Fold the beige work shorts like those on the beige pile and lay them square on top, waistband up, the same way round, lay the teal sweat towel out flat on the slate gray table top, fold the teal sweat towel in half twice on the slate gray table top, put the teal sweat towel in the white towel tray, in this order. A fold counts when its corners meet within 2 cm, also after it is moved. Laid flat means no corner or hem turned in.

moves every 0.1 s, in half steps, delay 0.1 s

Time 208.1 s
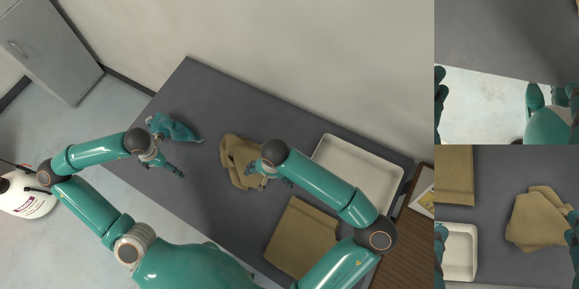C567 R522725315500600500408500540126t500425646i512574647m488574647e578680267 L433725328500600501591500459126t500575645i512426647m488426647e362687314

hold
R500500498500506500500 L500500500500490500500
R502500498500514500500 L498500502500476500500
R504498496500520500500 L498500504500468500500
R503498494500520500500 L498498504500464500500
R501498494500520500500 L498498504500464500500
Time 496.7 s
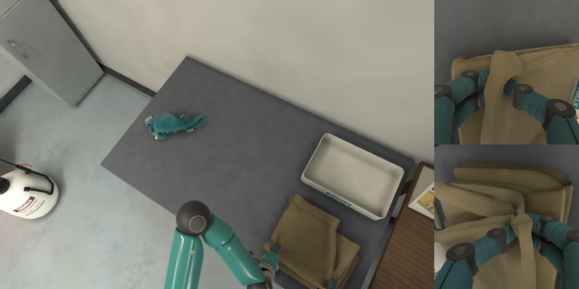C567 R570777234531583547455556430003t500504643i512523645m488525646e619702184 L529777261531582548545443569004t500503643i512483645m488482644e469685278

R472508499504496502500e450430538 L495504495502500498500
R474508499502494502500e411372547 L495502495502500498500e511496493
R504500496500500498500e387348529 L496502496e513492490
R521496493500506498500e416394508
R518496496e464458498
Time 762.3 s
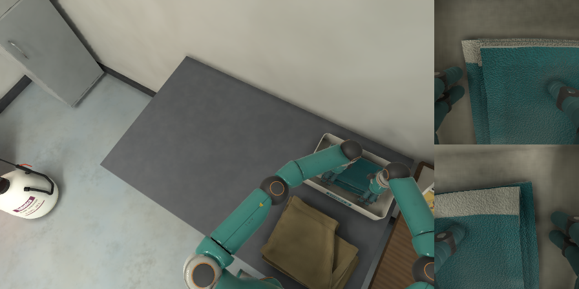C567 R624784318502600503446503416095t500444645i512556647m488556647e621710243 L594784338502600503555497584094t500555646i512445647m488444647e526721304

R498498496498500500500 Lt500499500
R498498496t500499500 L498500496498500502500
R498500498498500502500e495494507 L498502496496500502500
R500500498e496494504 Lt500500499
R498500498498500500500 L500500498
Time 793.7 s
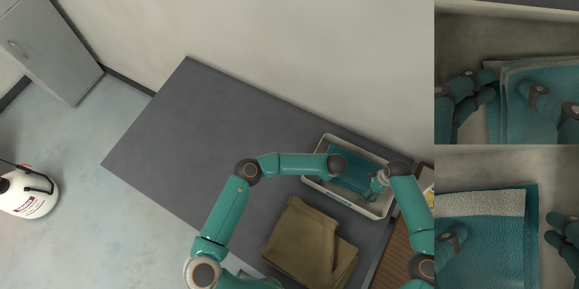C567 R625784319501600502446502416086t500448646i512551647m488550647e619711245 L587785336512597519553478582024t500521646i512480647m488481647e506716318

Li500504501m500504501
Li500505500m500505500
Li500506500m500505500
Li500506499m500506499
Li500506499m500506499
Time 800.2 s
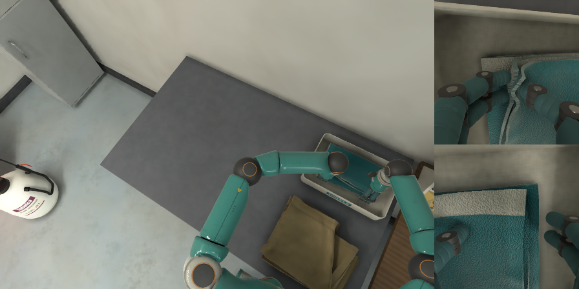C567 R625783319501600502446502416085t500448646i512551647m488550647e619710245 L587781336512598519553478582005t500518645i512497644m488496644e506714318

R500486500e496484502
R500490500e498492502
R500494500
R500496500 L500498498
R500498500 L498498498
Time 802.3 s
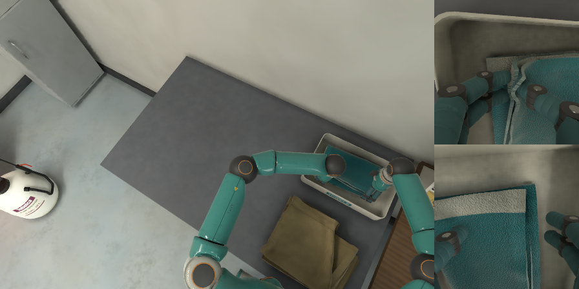C567 R625780319501600502446502416085t500448646i512551647m488550647e619708245 L584780334512598519553478582005t500519645i512497644m488497644e502712319

L498506498
hold
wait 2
Lt500507500i500494502m500493502
hold
Li500494502
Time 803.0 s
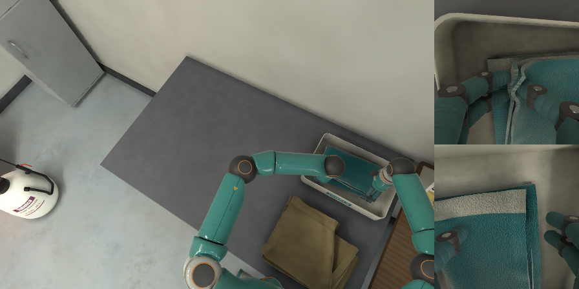C567 R625780319501600502446502416085t500448646i512551647m488550647e619708245 L584781333512598519553478582010t500521646i512495644m488494644e502713320

Li500494501m500493501
Li500494501m500493501
Li500494501m500493501
Li500494501m500495501
Li500495501
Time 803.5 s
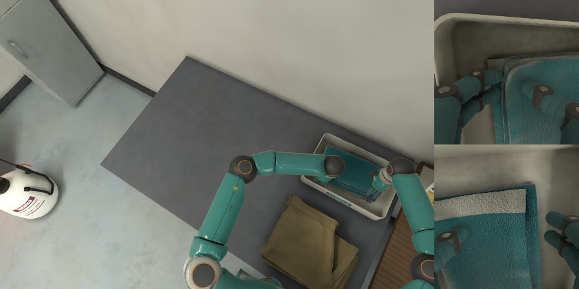C567 R625780319501600502446502416085t500448646i512551647m488550647e619708245 L584781333512598519553478582023t500525646i512486646m488484646e502713320

Li500496500
Li500498500
hold
hold
L500492500
L500482502
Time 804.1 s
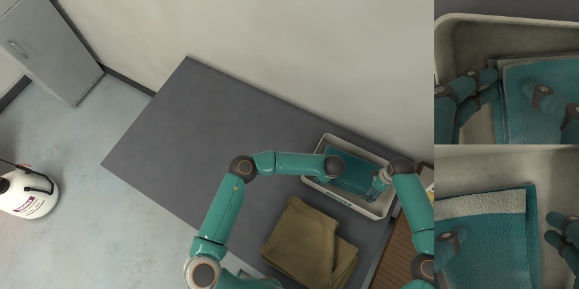C567 R625780319501600502446502416085t500448646i512551647m488550647e619708245 L584781333512598519553478582026t500525646i512482647m488482647e502713320

L502478504
L503480506
L507488511
L510494519
L512498521
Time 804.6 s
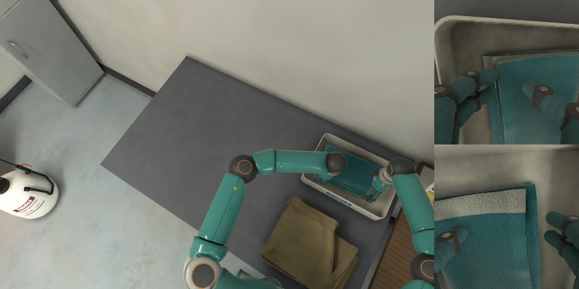C567 R625780319501600502446502416085t500448646i512551647m488550647e619708245 L584777335512598519553478582026t500525646i512482647m488482647e503711319

L510500521
L505506511
L502512504
L500516500
L498518498
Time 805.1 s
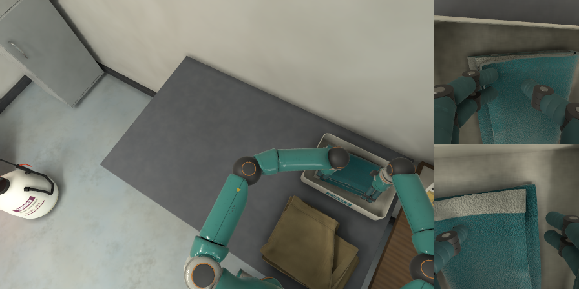C567 R625780319501600502446502416085t500448646i512551647m488550647e619708245 L587778339512598518553478582026t500525646i512482647m488482647e505713318

L498516498
L498512498
L500508498
L500506498
L500506498
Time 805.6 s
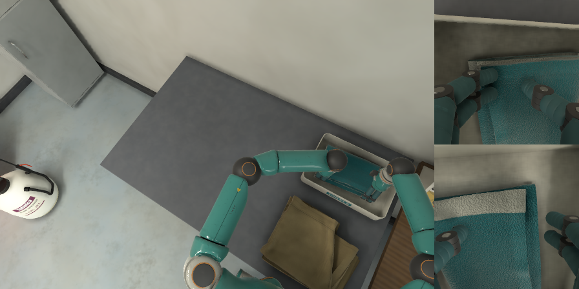C567 R625780319501600502446502416085t500448646i512551647m488550647e619708245 L586781338512598519553478582026t500525646i512482647m488482647e505714318

L498506498
hold
hold
hold
L500504500
L500506500
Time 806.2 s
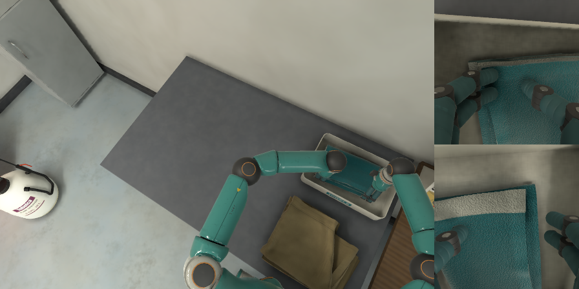C567 R625780319501600502446502416085t500448646i512551647m488550647e619708245 L586782338512598519553478582026t500525646i512483647m488483646e505715318

hold
hold
hold
hold
hold
L500502500
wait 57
L500496500
L500490500
L500484500
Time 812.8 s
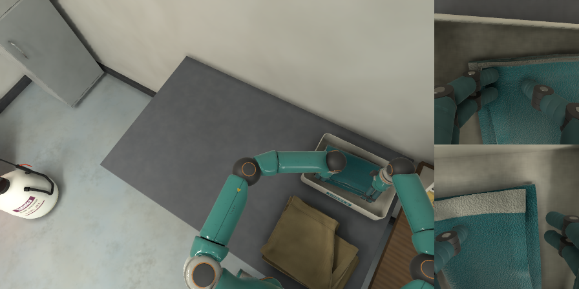C567 R625780319501600502446502416085t500448646i512551647m488550647e619708245 L586782338512598518553478582026t500525646i512483646m488483646e505714318

L500480500
L500478500
L500478500e498480498
L497480494
L492480487
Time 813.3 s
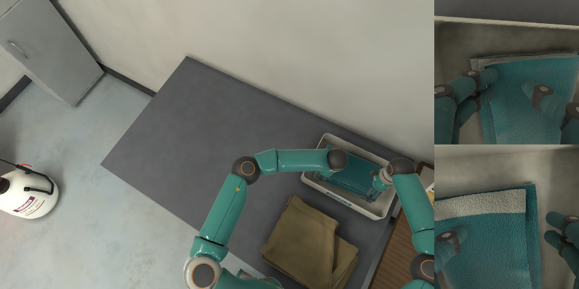C567 R625780319501600502446502416085t500448646i512551647m488550647e619707245 L586777338512597519553478582026t500525646i512483647m488482647e504710318

L488484481
L488486483
L493492489
hold
hold
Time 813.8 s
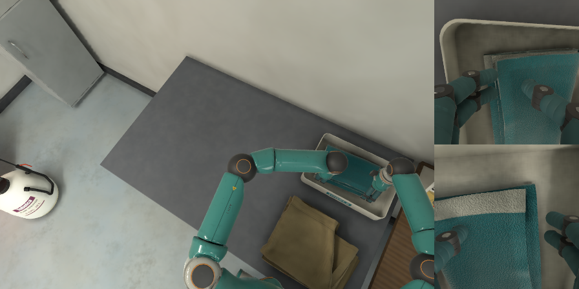C567 R625780319501600502446502416085t500448646i512551647m488550647e619708245 L583773334512597519553478582026t500525646i512483647m488482647e501708319

hold
L503500506496500502500t500505500i500488500m500488500
L505500511493498505500t500513500i500480500m500480500
L510502515491496505500t500514500i500480500m500480500
L510502517493496505500t500511500
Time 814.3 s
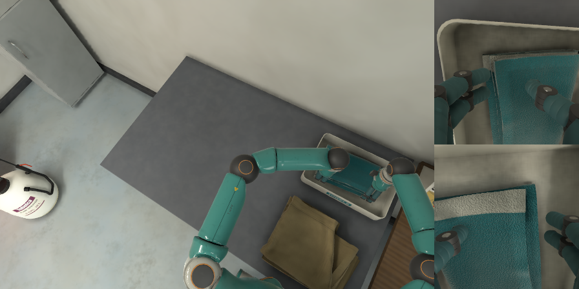C567 R625780319501600502446502416085t500448646i512551647m488550647e619708245 L584773336510598515552482583046t500533646i512470647m488470647e503709319

L512500519493498505500
L510500521493498505500
L512500521493498505500
L512500519493496505500
L510500517493496505500
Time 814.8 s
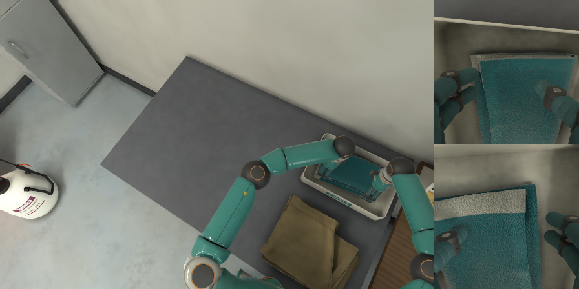C567 R625780319501600502446502416085t500448646i512551647m488550647e619708245 L587773341505600508551491586062t500540646i512461647m488461647e512711314

L508500517493498505500
L508500513493498505500
L505502507492496503500
L502506502
L500512500
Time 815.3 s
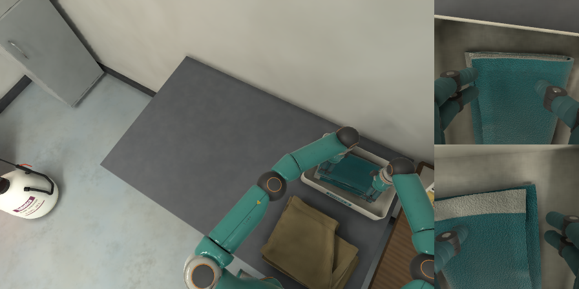C567 R625780319501600502446502416085t500448646i512551647m488550647e619708245 L589774344501600500548500587062t500541646i512461647m488461647e524715305

L500516500
L500516500
hold
hold
hold
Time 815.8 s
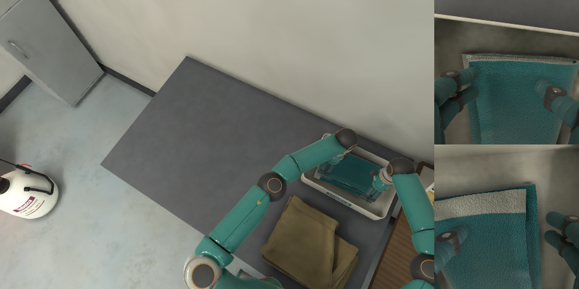C567 R625780319501600502446502416085t500448646i512551647m488550647e619708245 L589777344501600500548499587062t500541646i512461647m488461647e524717306

hold
L500508500
L500516500
L498520500
L498520500
L500516500
L500512500
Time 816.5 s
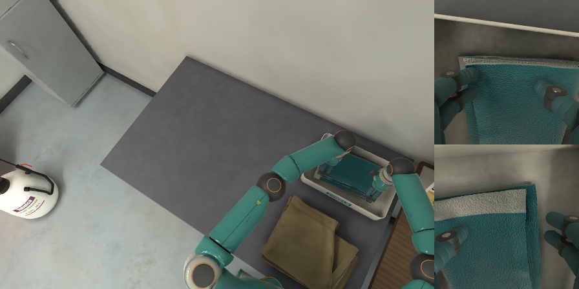C567 R625780319501600502446502416085t500448646i512551647m488550647e619708245 L589781344501600500548499588062t500541646i512461647m488461647e523719306

L500510500
L500508498
L500506498
hold
L500504500i500499500
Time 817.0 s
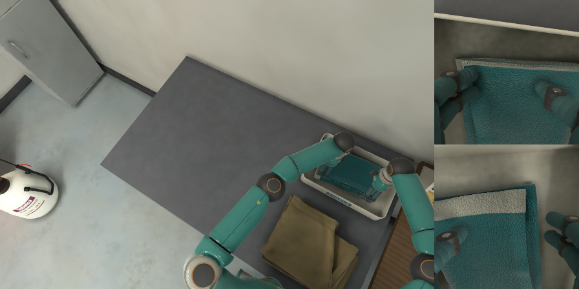C567 R625780319501600502446502416085t500448646i512551647m488550647e619708245 L589783343501600500548499588063t500541646i512461647m488461647e523720306

Lm500499500
L500502500
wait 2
L500504500
L500506500
L500506500i500498500
Lm500499500
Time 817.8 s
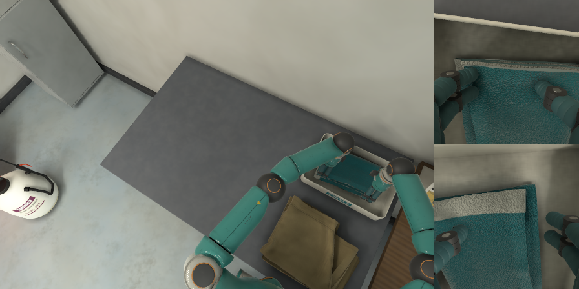C567 R625780319501600502446502416085t500448646i512551647m488550647e619708245 L589784344501600500548499588063t500541646i512461647m488461647e524720306

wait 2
Li500507500m500507500
hold
Li500507500m500507500
Li500507500m500507500
Li500506500m500507500
hold
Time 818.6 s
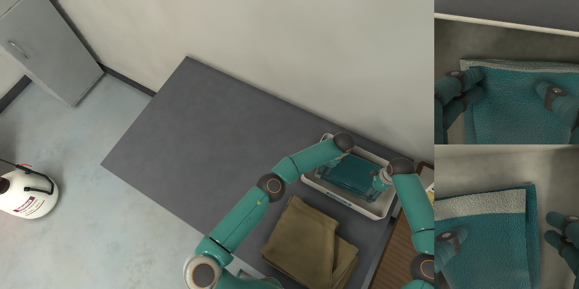C567 R625780319501600502446502416085t500448646i512551647m488550647e619708245 L589784343501600500548499587056t500541646i512468647m488468647e524720306

hold
Lm500502500
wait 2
Li500492500m500492500
hold
Li500492500m500492500
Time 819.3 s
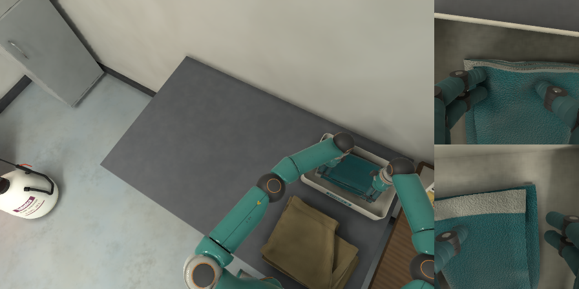C567 R625780319501600502446502416085t500448646i512551647m488550647e619708245 L589784344501600500548499588057t500541646i512467647m488467647e524720306

Li500492500m500492500
hold
hold
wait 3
L500498500
L500494500
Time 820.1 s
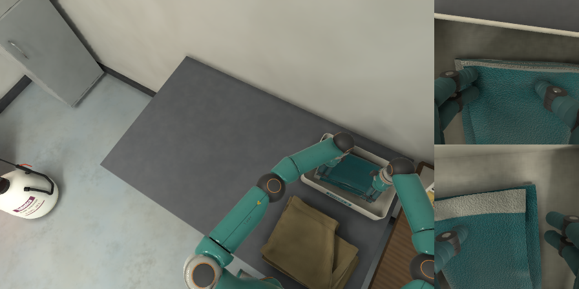C567 R625780319501600502446502416085t500448646i512551647m488550647e619708245 L589784344501600500548499588063t500541646i512461646m488461646e524720306

L500488500
L500482500
L500480500
L500478500
L498476496
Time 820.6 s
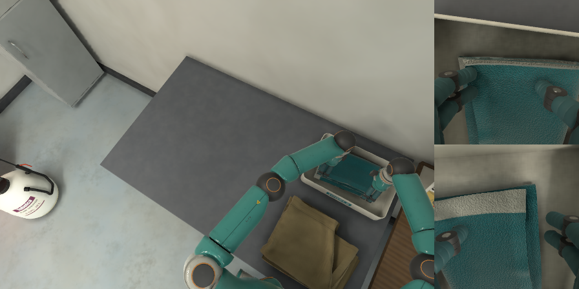C567 R625780319501600502446502416085t500448646i512551647m488550647e619708245 L589780344501600500548499588064t500541646i512459647m488460647e523718306

L495472493
L493472491
L495476491
L497486494
hold
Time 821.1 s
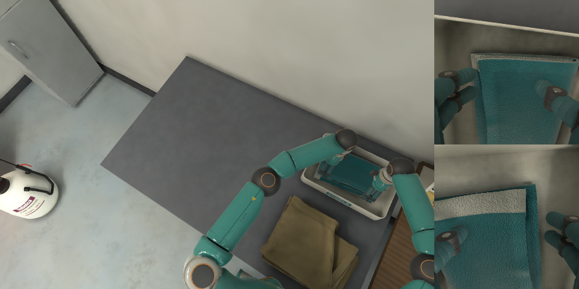C567 R625780319501600502446502416085t500448646i512551647m488550647e619708245 L587773342501600501548499588065t500541646i512459647m488460647e519714309

hold
hold
R500486498t500492500i500509500m500509500 L498490498t500509500i500492500m500492500
R498472498t500488500i500512500m500512500 L498480496t500517500i500484500m500484500
R498458498i500511500m500511500 L498470496t500520500i500479500m500479500
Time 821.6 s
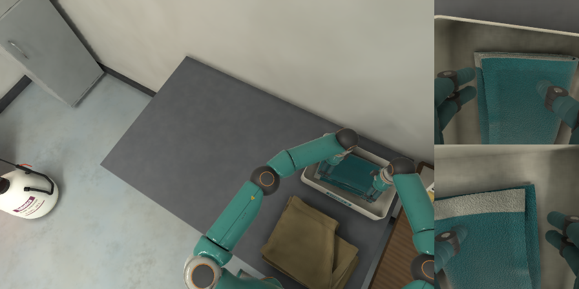C567 R625777319501600502446502416098t500442646i512557647m488557647e619706244 L587770341501600500548499588078t500548646i512453647m488453647e518712310

R498452496 L498466498t500517500
R498448496 L498462498
R498448496 L498462496
R497450494 L497462494t500501500
R497454492 L495464493m500499500
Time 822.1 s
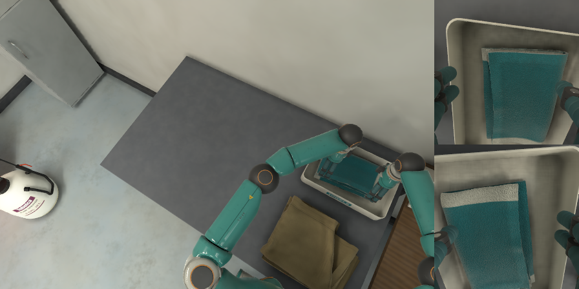C567 R624763318501600502446502416109t500436646i512563647m488563647e619699242 L586760340501600500548499587110t500564646i512438647m488438647e517706310

R495458491 L493466491500502500500
R492462487502500498500 L491466489502502500500
R488464479504500498500 L484466484504502498500
R485466472504500498500e518460464 L477466478504502498500
R482466466504500498500e518458462 L473466473504502498500
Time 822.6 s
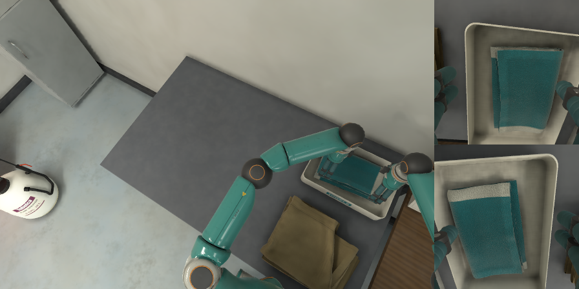C567 R622752313503600504446505416109t500436646i512563647m488563647e623691236 L583751336502600503550496587110t500564646i512438647m488437647e510700314

R481464460e519462457 L468466469504502498500
R479464458502500500500 L466464470504502498500
R477468456504500500500 L466468468504502500500
R479470454504500498500 L464468466502502500500
R479470454 L464468466502502498500
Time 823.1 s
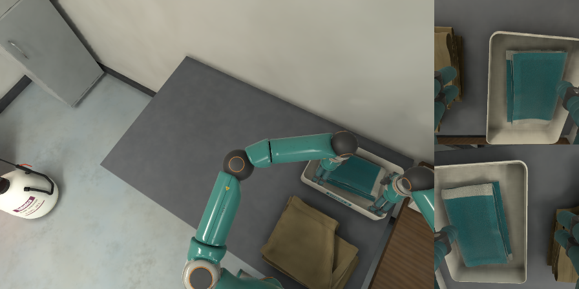C567 R616744303505600508446509416109t500436646i512563647m488563647e627683226 L575742329504600507551492585110t500564646i512438647m488437647e499695317

R477472456502500498500 L466470468504502498500
R479474458e508476461 L468474469504502498500
R481478462502500500500e506478465 L471476473502502498500
R484482468504500500500 L473480477502504500500
R487484475504500498500 L480482480504504500500
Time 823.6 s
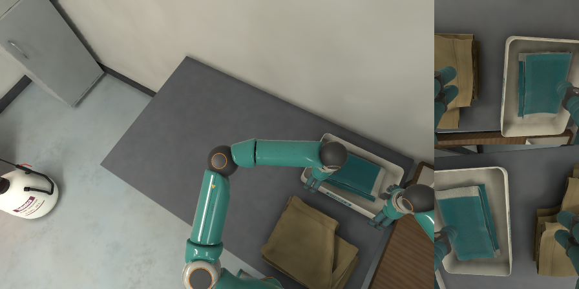C567 R611737291506599510446512417109t500436646i512563647m488563647e630677215 L565735320507599510553488584110t500564646i512438647m488437647e488690319

R490490481 L484490484504502498500
R495492491 L491492493
R498498496500500500500
R500500500
hold
